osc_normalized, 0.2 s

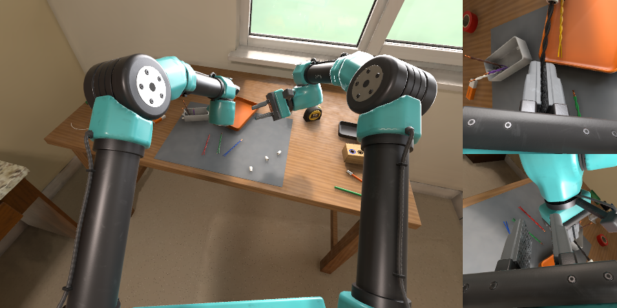R 684 -125 180, -17 96 -23, 68 28 68, 26. L 792 8 98, 79 6 -61, -41 -69 -59, 4. Camera 48 -4 696, 66 -3 -75, -5 -100 0

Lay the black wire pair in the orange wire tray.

[0.000, 0.001, -0.002, 0.104, -0.605, 0.146, 0.45, 0.097, -0.061, -0.032, -0.098, 0.140, 0.070, 0.99]
